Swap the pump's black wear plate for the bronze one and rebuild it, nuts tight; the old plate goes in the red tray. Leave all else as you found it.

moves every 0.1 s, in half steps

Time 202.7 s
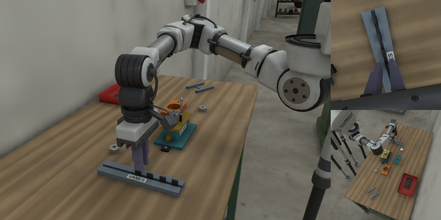C526 R483599378500600500463500407015e518535462

hold
hold
hold
R500512500500502500500
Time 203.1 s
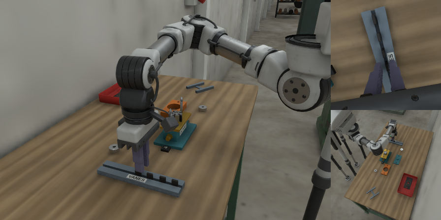C526 R483600378500600500463500407015e518535462

R500526500500504500500
R500530500500504500500
R498524499502502501485
R500514500
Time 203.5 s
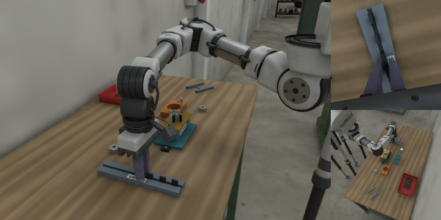C526 R483605378500600500461500408015e517537462

R500506500
hold
hold
hold
R500496500
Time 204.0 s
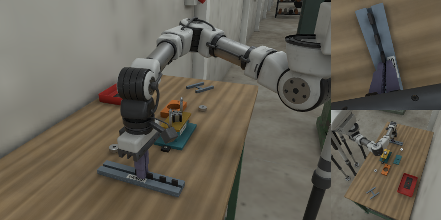C526 R483605378500600500461500408004e517537462

R500478500
R500456500
R503428503
R508408512
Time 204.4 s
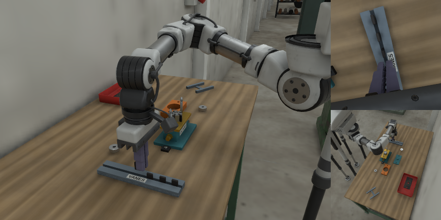C526 R483599378500600500461500408004e519533462

R517398530
R526404549498498499500e554472535
R538426572498482499500e570496553
R546450588500466500500e581516564
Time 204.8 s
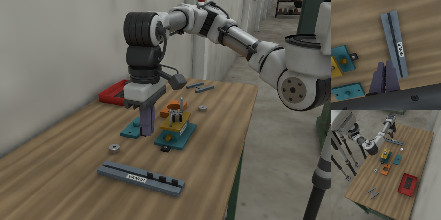C526 R488578388499600499465499406004e529527469

R552474600501460498500
R554490605501462498500
R555500608501466498500e621516558
R555502608502468501500e630508547
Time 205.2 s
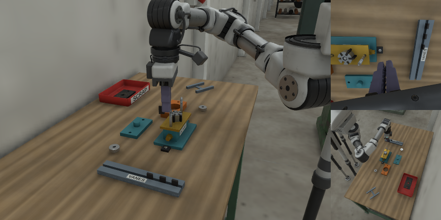C526 R499575408500600499490499400004e550532482

R556502604502468501500e638498535
R554506601500470500500e636498524
R545524586501476498500e617498513
R533544563501482498500e581522510
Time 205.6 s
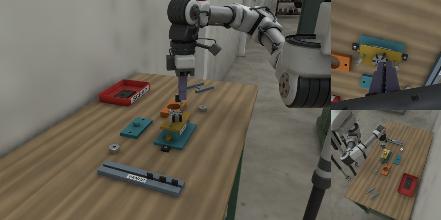C526 R509577428499600500510500401004e577532487

R518550534e541530507
R505542513500496500500e515524505
R499524502
hold
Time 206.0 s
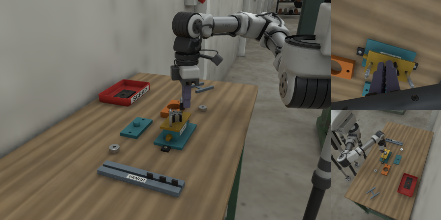C526 R511585433500600500515500401004e583537488

hold
hold
R500506500
R500512500
R500516500
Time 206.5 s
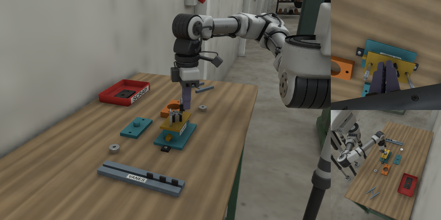C526 R511586432500600500515500401004e583538488

R500516500
R500520500
R498522499
R497520501
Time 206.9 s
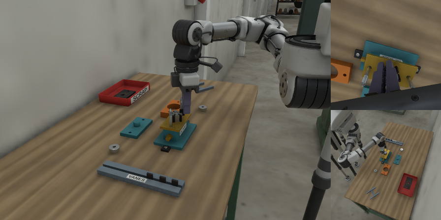C526 R511590432500600500515500401004e583539489

R497514501
R498508499
hold
hold
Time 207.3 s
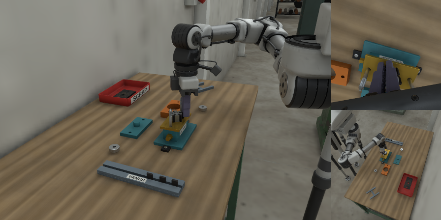C526 R511592432500600500515500401004e582540489

hold
R499500502500500500511
hold
hold
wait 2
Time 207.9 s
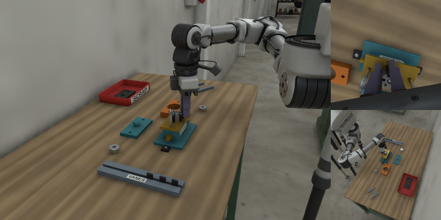C526 R511592433500600500515500401015e582540489

hold
R501488498
R501466498
R494442489500498500500
R485428469500494500500
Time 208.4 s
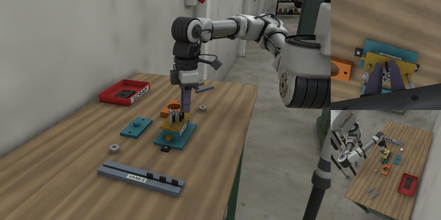C526 R511586432500600500515500401015e581537488

R481438459500474500500
R482464461500440500500
R481490459500414500500e443500494
R474502449500404500500e431492487
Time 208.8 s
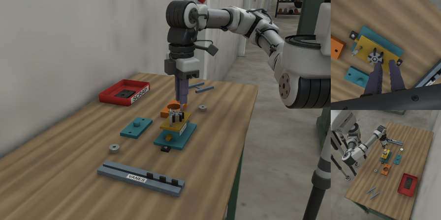C526 R507577424500600500549500413015e571534487

R469504436500404500500
R469504432500404500500
R467506431500404500500
R467506431500404500500e415494469
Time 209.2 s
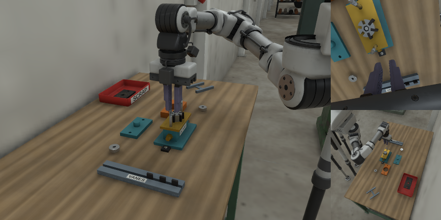C526 R501578411500600500593500463015e552535483

R466506428500404500500e421486465
R467504431500404500500e419500461
R467506431500404500500e415518460
R468506435499404502500e424520459
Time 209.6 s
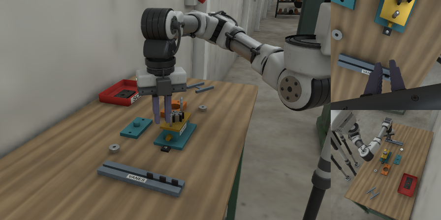C526 R494579396500600501596500529015e535535476

R471508441499404502500e445496462
R478510451500404500500e454498466
R480518456500412500500e457512470
R478530455498424499500
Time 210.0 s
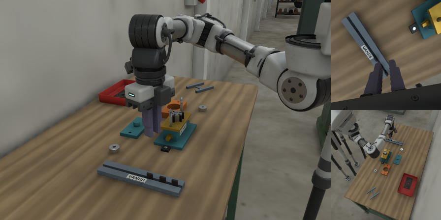C526 R489582386500600500558500582015e524536468

R478548457500448500500
R481570463500476500500
R487576475
R493564486
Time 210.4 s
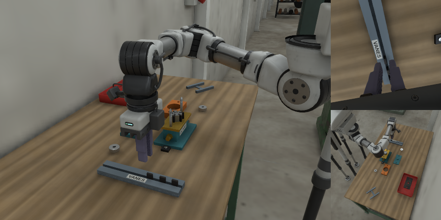C526 R485594378500600500537500593015e517543463

R498540495
R500518500
hold
hold
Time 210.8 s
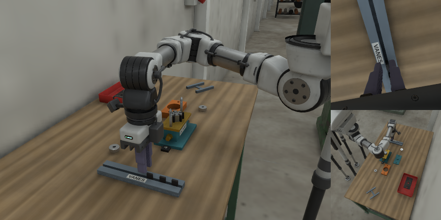C526 R485599378500600500538500593015e516546463

hold
R500512500500502500500
R500524500500504500500
R500530500500504500500
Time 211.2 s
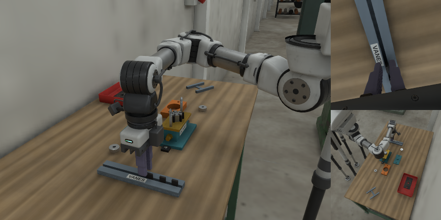C526 R485602378500600500539500592015e516547463

R499524502500502500485
R499514502
hold
hold
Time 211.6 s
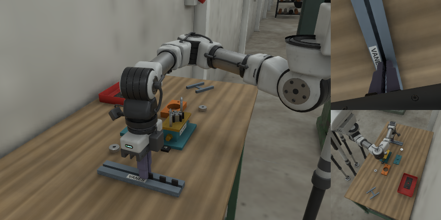C526 R485605378500600500540500592004e516548463

hold
hold
R500496500
R500480500
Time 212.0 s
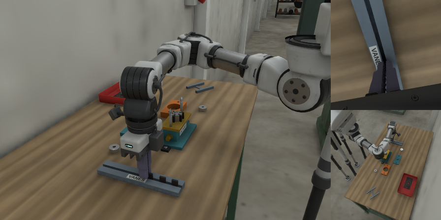C526 R485604378500600500540500592004e516548463

R500456500
R503428503
R506408511
R512402532
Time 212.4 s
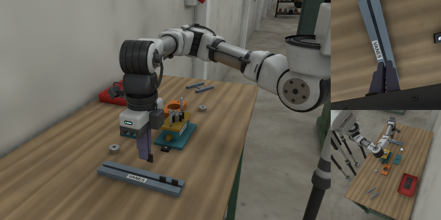C526 R485589379500600500540500592004e518542463

R517408549500506500500
R522430563500532500500
R524452568500562500500
R529474578501582498500
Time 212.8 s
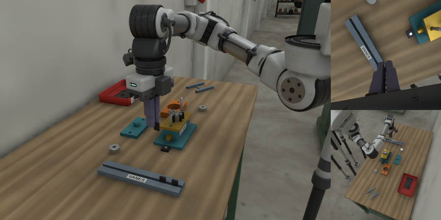C526 R490576392499600500564501577004e529534471

R534486592501588498500
R537494604500586500500
R540498607500582500500
R539500609500580500500
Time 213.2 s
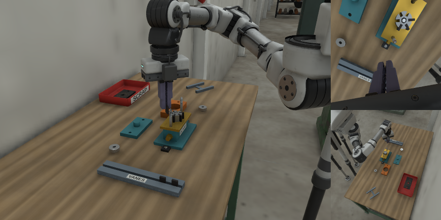C526 R498575413500600500596501527004e551531482

R537500608501580498500
R537502604501582498500
R534506596500580500500
R528524576500558500500
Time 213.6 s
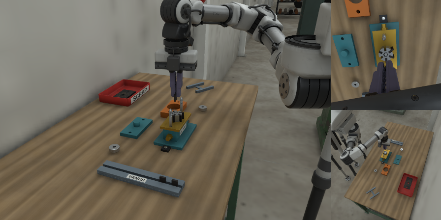C526 R505576433499600500596500472004e575531487

R519542555500532500500
R509550528
R502542510
R500524500
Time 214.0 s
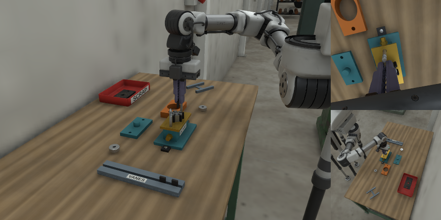C526 R507585438500600500593500464004e583535488

hold
R500500500500500500500
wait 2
R498506499
R498512499500498500500
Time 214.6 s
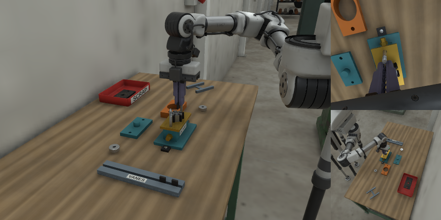C526 R506586438500600500593500464004e582536488

R500516500
R500516500
R500520500
R501522498
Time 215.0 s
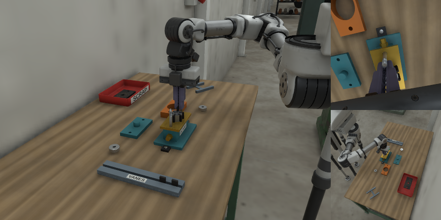C526 R506589438500600500594500465004e582538488

R501520498
R499514497
R498508499
hold
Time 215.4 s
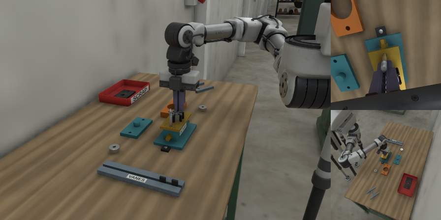C526 R506592438500600500594500465004e582539489

R500500500
hold
hold
R500500500500500500511
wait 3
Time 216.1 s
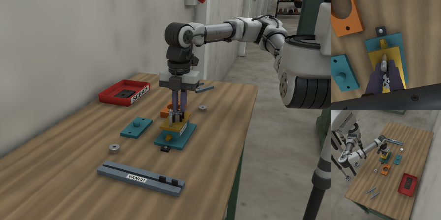C526 R506592438500600500594500465015e582539489

hold
hold
R500488500
R500468500
R499444488
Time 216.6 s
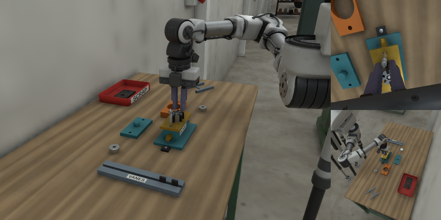C526 R506588438500600500594500465015e582538488

R494428469
R488434449501482498500
R485460436501448498500
R482484422500424500500
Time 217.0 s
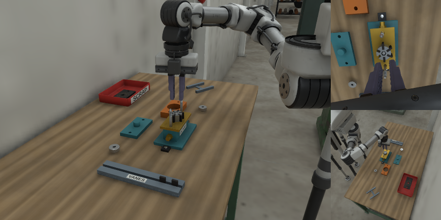C526 R504577427500600500599500487015e573531487

R479496405500418500500
R477500394500422500500
R475500388500422500500
R475502388500422500500
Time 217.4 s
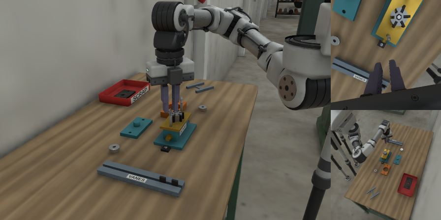C526 R499576406500600501591500542015e551532482

R475502388498420499500
R478506398498418499500
R480512412497414501500
R483528425499424502500
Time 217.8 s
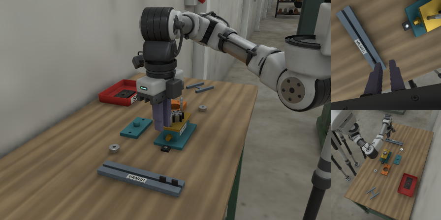C526 R495578386500600500553500585015e529534471

R483548429499448502500
R486568439500474500500
R491582457
R495578478
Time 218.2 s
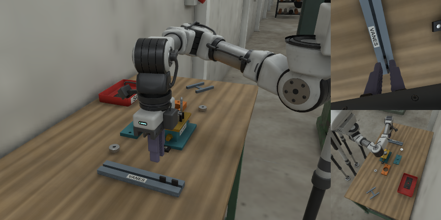C526 R492593375500600501537499593015e517541463

R498562490
R499536497
R500516500
hold
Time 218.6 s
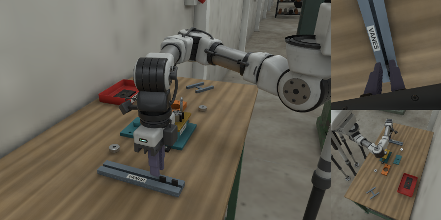C526 R492599375500600500537500593015e516545462

hold
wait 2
R500512500
R502524501500502500500
R502530501
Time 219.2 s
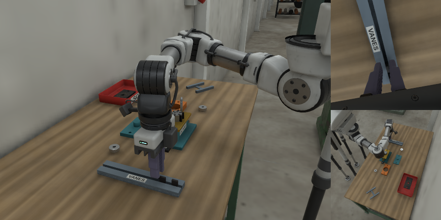C526 R492601375500600500538500593015e516546462

R502526501
hold
R500506500
hold
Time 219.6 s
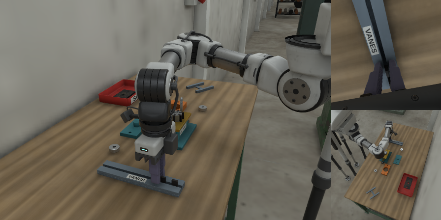C526 R493605375500600500538500592015e516547463

R500500500500500500485
hold
hold
hold
hold
